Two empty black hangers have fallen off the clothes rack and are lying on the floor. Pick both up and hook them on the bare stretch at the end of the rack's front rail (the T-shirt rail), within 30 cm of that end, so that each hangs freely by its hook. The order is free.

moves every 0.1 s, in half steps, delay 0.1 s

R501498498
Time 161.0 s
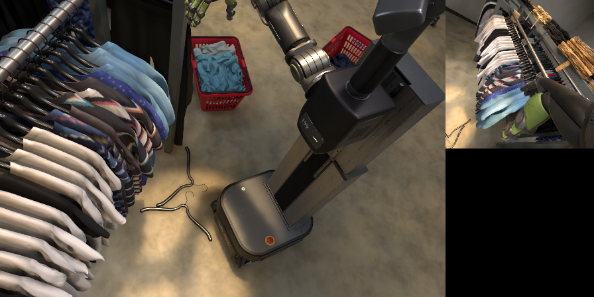C558 R523642426500600500409500459083t516498613i525600610m507602614r489602610l471598591e570657477

Ri499500500m500499500
Ri497500500m499483499r499492502l500498501
R501500498i495500500m499459487r498467499l501481506
Ri494500499m499452466r499447480l502457498
Ri495500499m500467462r500454457l503450477
Rm501487469r501477456l503466463
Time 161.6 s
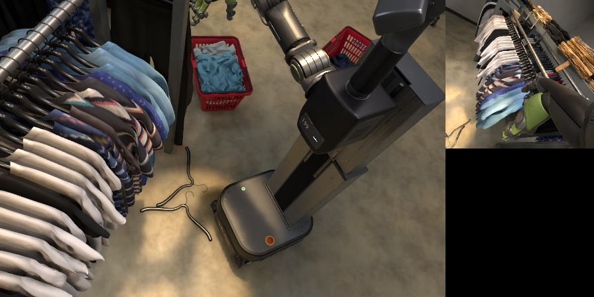C558 R524642426500600500409500459062t516498613i519600609m505553586r487550593l473556590e570657477

Rm501497488l501487469
Rm501498495r500501490
Rm500499497r500500496l500500495
hold
hold
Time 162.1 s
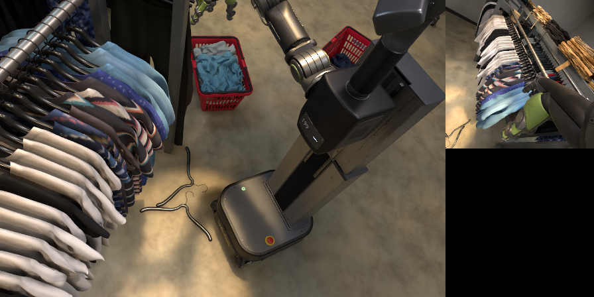C558 R524642426500600500409500459060t516498613i517600609m506550571r488546564l474543558e570657477

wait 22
R500508485499496496500t500503500i499494501
R498520471495494491500t500508499i500487494
R494540452493488481500t500511495i502482488
R491556432490484474500t501512491
R490572413488480464500t502513486i501497494
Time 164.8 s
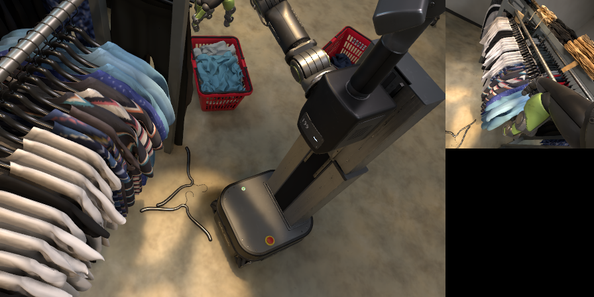C558 R523647419509600497412506453042t516508611i518583601m506550571r488546563l474543558e569657477

R490584401486478458500t502510491i500501500
R493590398486478458500t500508499i501493499m500500499r500500499l500500499
R495594397484480459500t500498500i500499499m500501500r500501500l500501500
R500598400483482461500t500500499i500501500
R503602403484486465500t501510493i501494498m500500499r500500499l500500499e464506471
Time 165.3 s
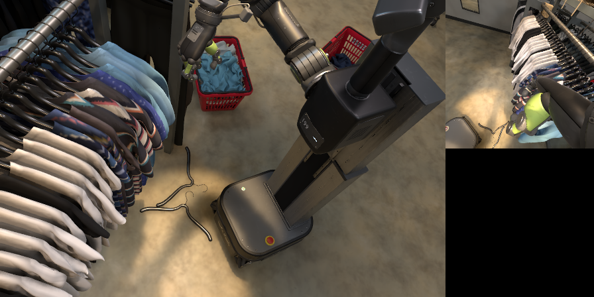C558 R522671392547588490430530435031t518518602i519580598m506550570r488547563l474544558e562655471

R507604409483490470500t500499498i500501500m500500501r500500501l501500500e465514473
R512608411482494474500t500498500i500499499
R514612417481500478500t500496499i499504501m500500501r500500501l500500501
R517614422482504480500
R519618430485510484500
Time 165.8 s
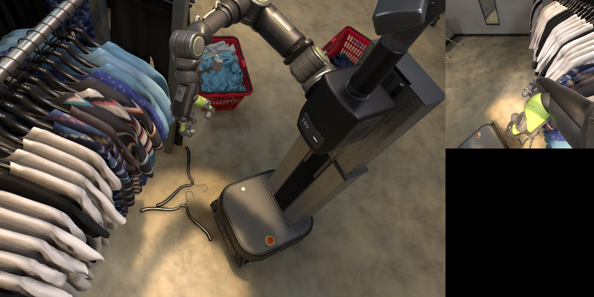C558 R525695373565574483441535428029t518519599i519579597m506550571r488546564l474544558e553658463

R520622438487516485500
R520624448490522488500
R521628458495528489500e482536482
R521632473500530492500e485536484
R519634486504532493500e483532478
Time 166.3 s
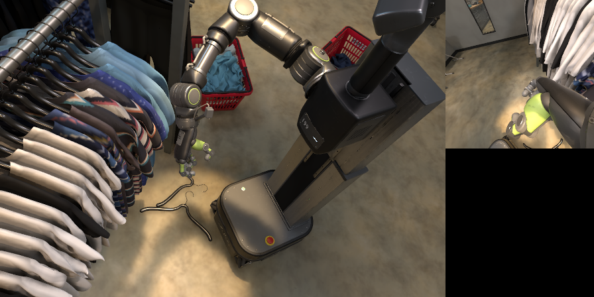C558 R529726359569564467434538435029t518520598i519580598m506550571r488546564l474544558e548666457

R518634503509534493500e485526477
R516632518513534494500
R513628538517532495500
R510622555520528496500
R506612573520526498500
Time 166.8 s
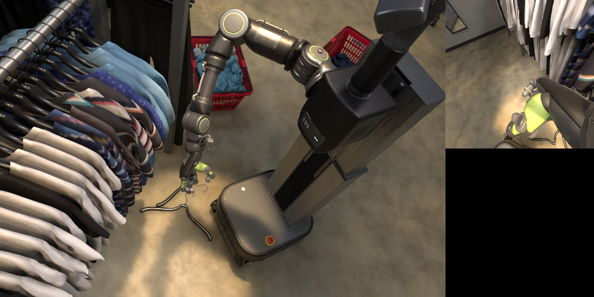C558 R533759363563563455422548459029t518520598i519580598m506550571r488546564l474544558e544670451

R504602586520524503500
R503590597519520507500
R501578606517516510500
R500566616516514512500
R502556622515512516500
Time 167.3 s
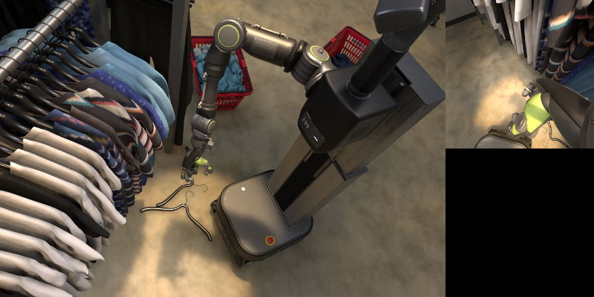C558 R533783386552572455415549481029t518520598i519580598m506550571r488546564l474544558e542669444

R505548626516510520500
R508540629515508523500
R510532630515506525500
R513526633514506527500
R516520635514506527500
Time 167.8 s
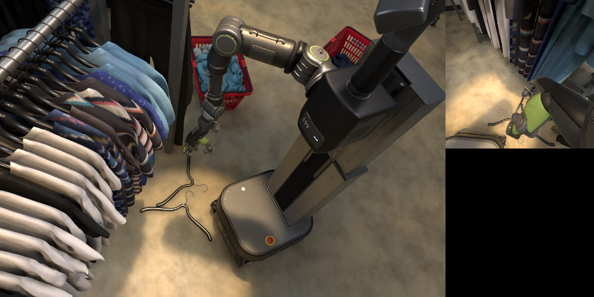C558 R534794418535585461406535492029t518520598i519580598m506550571r488546564l474544558e542671447

R518514634512506528500
R518508634512504528500
R518502634512504528500
R518496634511504524500
R517492632510502520500
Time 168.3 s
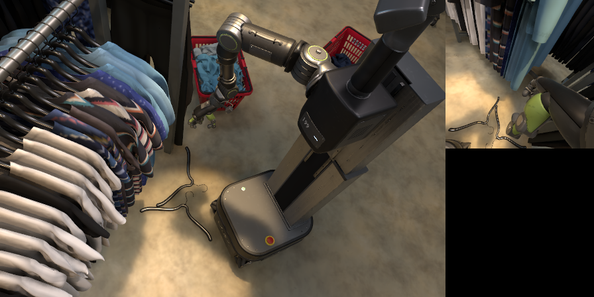C558 R538796456510595470400510499029t518520598i519580598m506550571r488546564l474544558e549677459

R516490620507502517500
R512488601506500513500
R508490573504500507500
R506492548503500503500
R503496524
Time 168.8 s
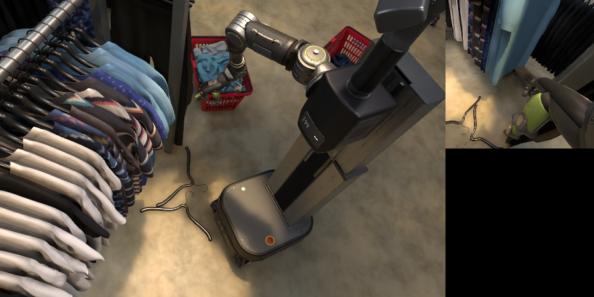C558 R540794478501596474400501500029t518520598i519580598m506550571r488546564l474544558e556681466

hold
hold
hold
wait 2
R501496496
hold
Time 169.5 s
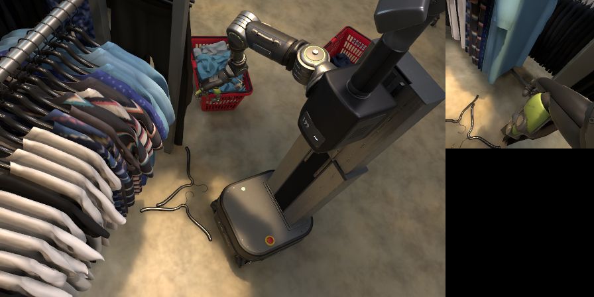C558 R540794481500597474400500500029t518520598i519580598m506550571r488546564l474544558e556681467

hold
hold
hold
R499504498
R499512498e500514500
R500520500e500524500
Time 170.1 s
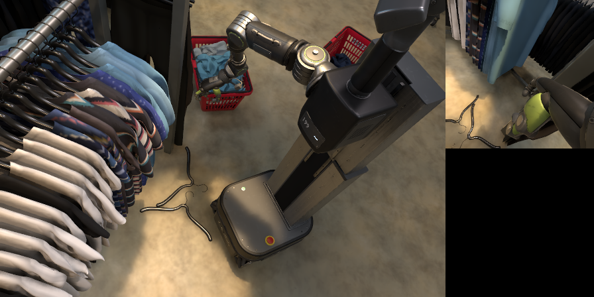C558 R540795480500597474400500500029t518520598i519580598m506550571r488546564l474544558e556682467

R502530499e500532500
R499538498e501540502
R501546498e502548501
R499550498e504552501
R500544500e502546501
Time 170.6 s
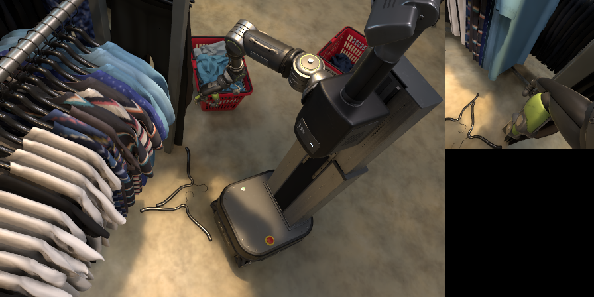C558 R540806480501597474400500500029t518520598i519580598m506550571r488546564l474544558e556693467

R500544500e502548501
R501542498e500544500
R499542498e500544500
R499542498e500544500
R500540500e500544500
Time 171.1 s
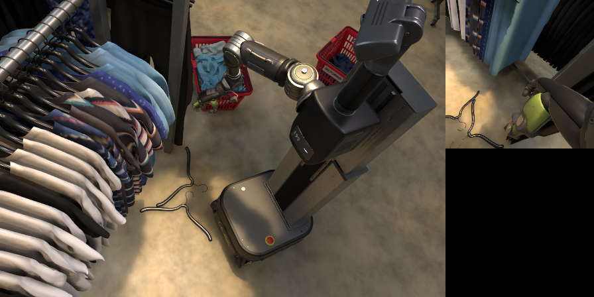C558 R540817480500597474400500500029t518520598i519580598m506550571r488546564l474544558e556704467

R502540499e500542500
R501542498e500544500
R499542498e500546500
R499540498e500544500
R500538500e500542500
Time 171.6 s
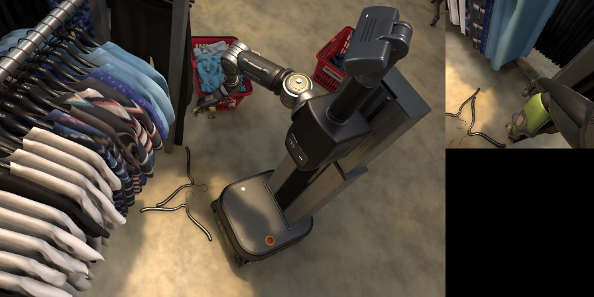C558 R540827480500597474400500500029t518520598i519580598m506550571r488546564l474544558e556714467

R502540499e500542500
R500542500e500546500
R499546498e500548500
R499546498e500548500
R501546498e500548500
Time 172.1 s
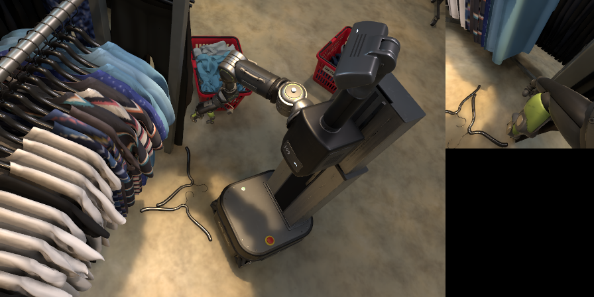C558 R540840480501597474400500500029t518520598i519580598m506550571r488546564l474544558e556726467

R502544499e500546500
R500546500e500548500
R500546500e500548500
R499546498e500550500
R499546498e500548500
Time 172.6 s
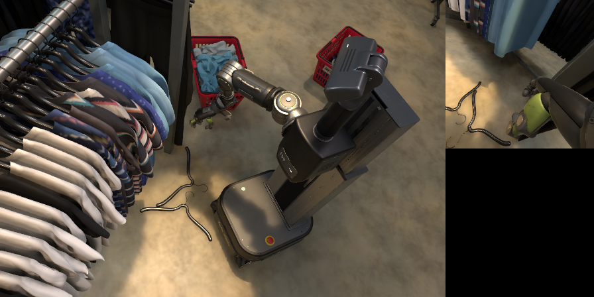C558 R540851480501597474400500500029t518520598i519580598m506550571r488546564l474544558e556738467

R499544498e500548500
R500544500e500546500
R500538500e498542501
R502532499e496536499
R501522498e498528501
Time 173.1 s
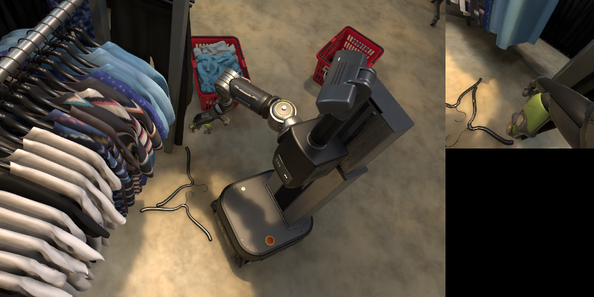C558 R540862480501597474400500500029t518520598i519580598m506550571r488546564l474544558e556748467

R499512498e500516500
hold
hold
hold
hold
R502502499
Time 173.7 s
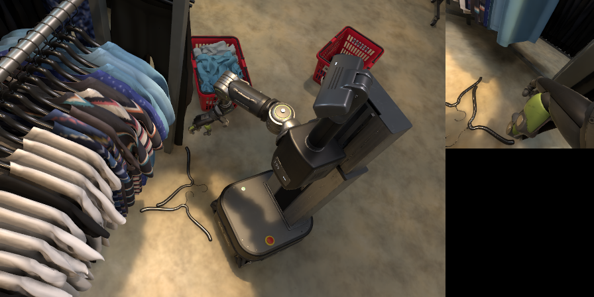C558 R540863480500597474400500500029t518520598i519580598m506550571r488546564l474544558e556750467

R502510499e500514500
R499520498e500524500
R499530498e500532500
R499538498e500540500
R502546499e502550501
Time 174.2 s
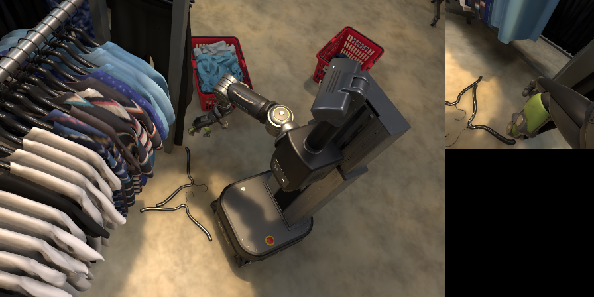C558 R540869480500597474400500500029t518520598i519580598m506550571r488546564l474544558e556756467

R500552500e504554501
R500546500e502548501
R500544500e500548500
R499546498e500548500
R499546498e500550500
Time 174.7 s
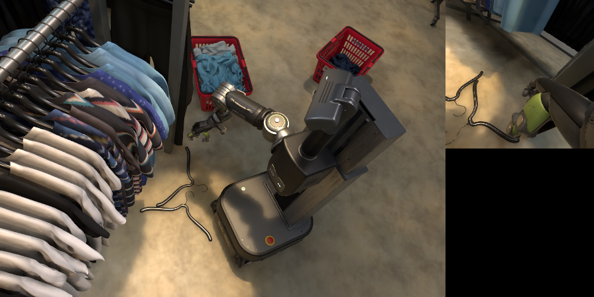C558 R540883480500597474400500500029t518520598i519580598m506550571r488546564l474544558e556768467

R500546500e500548500
R500544500e500548500
R500546500e502548499
R500540500e502542499
R502532499e500534500
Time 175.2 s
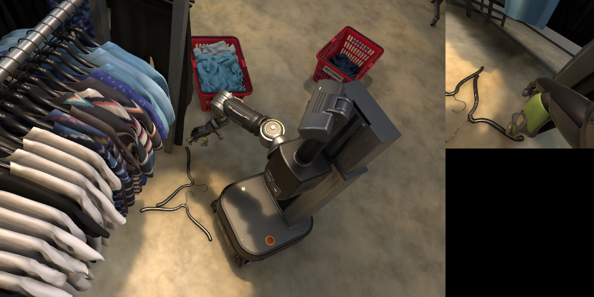C558 R540894480501597474400500500029t518520598i519580598m506550571r488546564l474544558e557780467

R501532498e498534501
R499540498e500542500
R500542500e500544500
R500544500e500546500
R500546500e500548500
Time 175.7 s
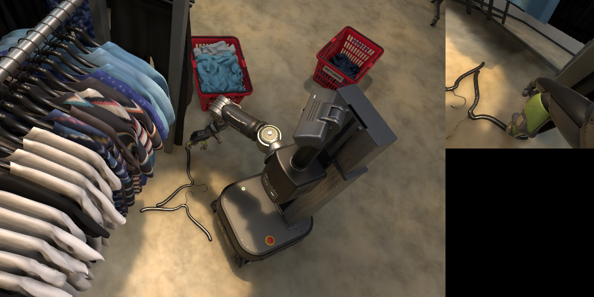C558 R540903480501597474400500500029t518520598i519580598m506550571r488546564l474544558e556790467

R500546500e500548500
R500546500e500548500
R500548500e500550500
R500546500e500548500
R500548500e500550500
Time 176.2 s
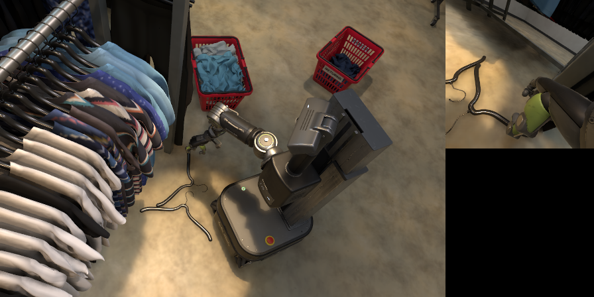C558 R540915480501597474400500500029t518520598i519580598m506550571r488546564l474544558e556802467

R499546498e500548500
R499544498e500548500
R500542500e500544500
R500542500e500544500
R500538500e498542501
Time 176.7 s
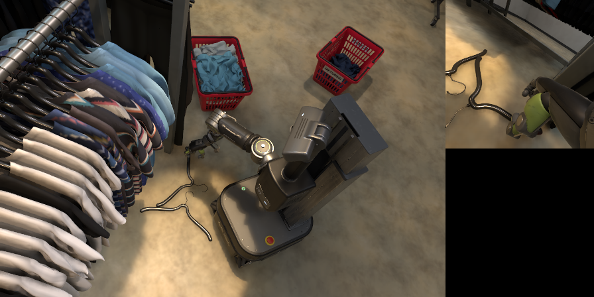C558 R540928480500597474400500500029t518520598i519580598m506550571r488546564l474544558e556814467

R502532499e496536499
R500522500e498528501
R499512498e501518502
R499504498e499506498
hold
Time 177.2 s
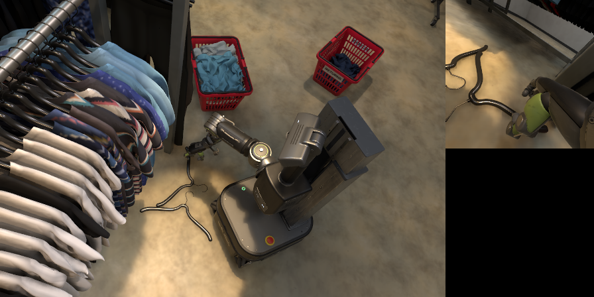C558 R540932480500597474400500500029t518520598i519580598m506550571r488546564l474544558e556819467

hold
hold
R497510503
R493524506
R488544510501502502500
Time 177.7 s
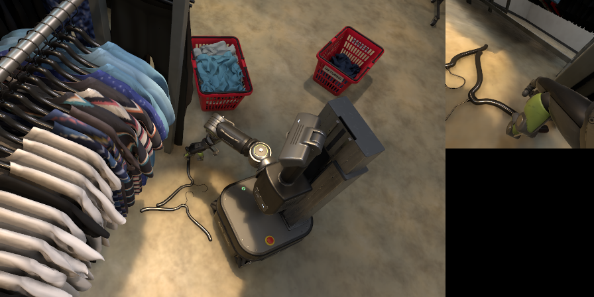C558 R540934481501597474400500500029t518520598i519580598m506550571r488546564l474544558e556821467

R482558511
R485566513
R488564508
R493554504
R496542501
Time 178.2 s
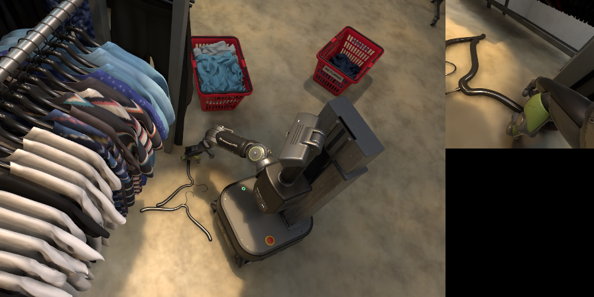C558 R536950483500596474400500500029t518520598i519580598m506550571r488546564l474544558e561839462

R498532501
R500526500
R501518498
R504514499
hold
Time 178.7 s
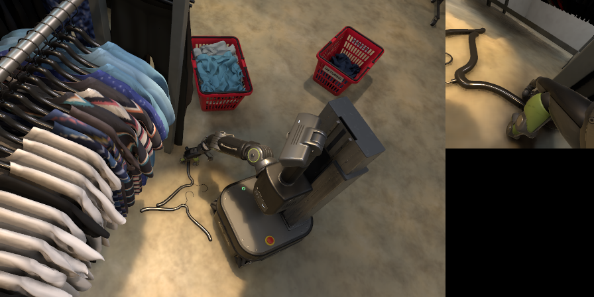C558 R535954483498597475400499500029t518520598i519580598m506550568r488546562l474544558e565846460

R505512496
hold
Rm500501504r500500503
Rr500500504
hold
Rt500505500i501495500m500500503r500500503
Rr500500502
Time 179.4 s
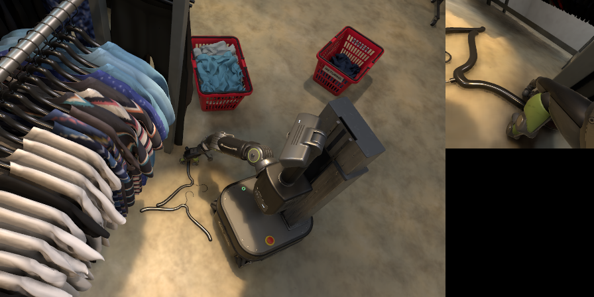C558 R535954484498597476400498501028t518520598i519579598m507550568r488546562l474544558e565845460

Ri501495500
Rt500503500i500495500
R509510495t500502500i500495500
Rt500502500i500495500
Rt500503499i501495499
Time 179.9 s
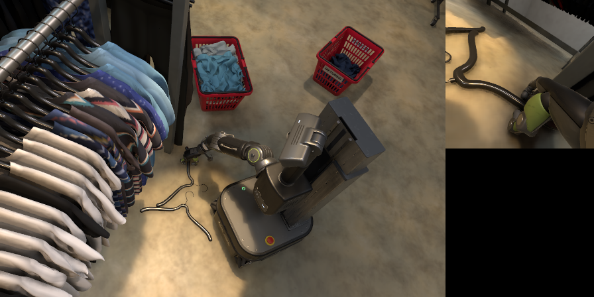C558 R535954483498597476400499500018t518526598i520571598m507550568r488546561l474544558e565846460

Rt500503500i501495499
Rt500504500i501495499
Rt500504500i501495499
Rt500504500i501495500
Rt500504500i500496500
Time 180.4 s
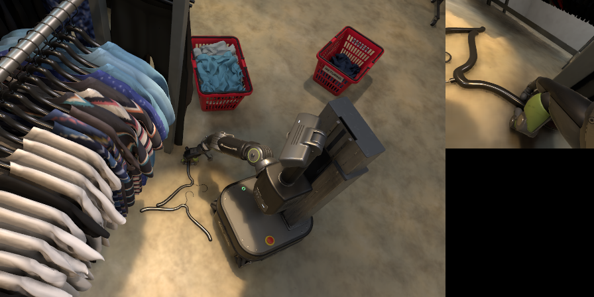C558 R535954483498597476400499500009t519531598i522564597m507550568r488546561l474544558e565846460

Rt500504500i500496499
Rt500504500i500500499
Rt501503498i501496498l500500499
Rt502512492i502489494m500500501r500501500l500500498
Rt504520485i504482488m500500498r500500498l501500498
Rt504522484i505481486r500500498l501500498
R509506495t504522485i505480486m500500498r500500498l501500498
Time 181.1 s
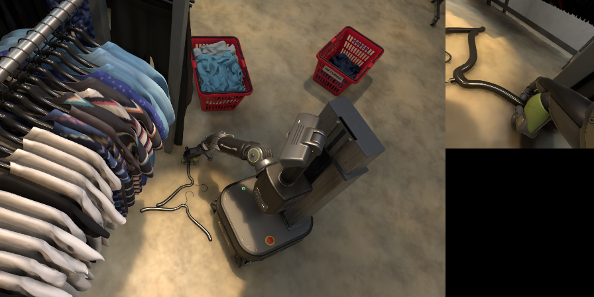C558 R535954483499597476400499500005t519535596i522562596m507550566r488547560l474544557e565846460

R507498496m500500498r500500498
R505486496m500500498r500500498l500500498
R501472498i505480485m500500498l500500498
R498454501t503519487i505481486m500500498r500500498
R498440501t503521486i505480484m500500498r500501498l500500498
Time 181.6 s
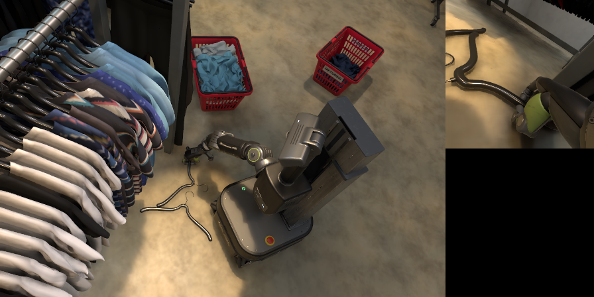C558 R536950483499597475400499501004t519536596i521562597m507550563r488547556l475544554e561840461

R500438500t503519488i505481486m500500498
R502446499t503521486i505480484
R502464499l500501499e497458520
R500482500
Ri505480483
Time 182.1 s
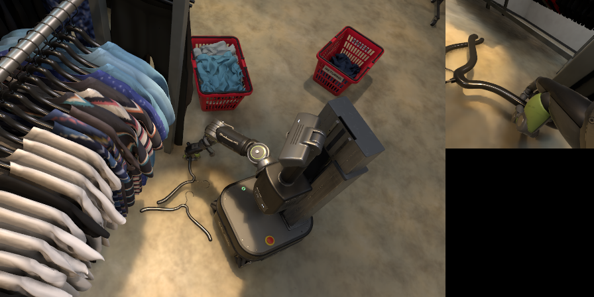C558 R536939483499597475400500501004t519536596i521562597m507550561r488548555l474545552e558827466

hold
hold
R497498482496504495500
R491500463492508488500
R487502435488514479500
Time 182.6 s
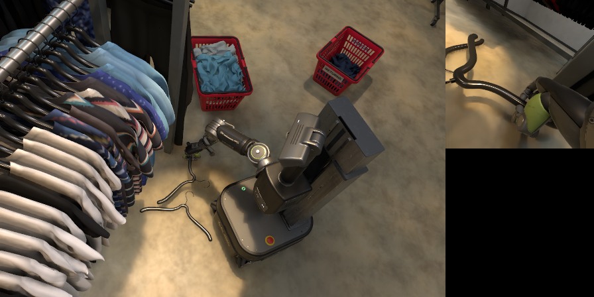C558 R536939480502596472400503503004t519536596i522562597m507550561r488548555l474545552e557825466

R485502411483520470500
R485498382474526462500
R487492367471528456500
R486486356470528454500t503520487l500501499
R485478354471522458500
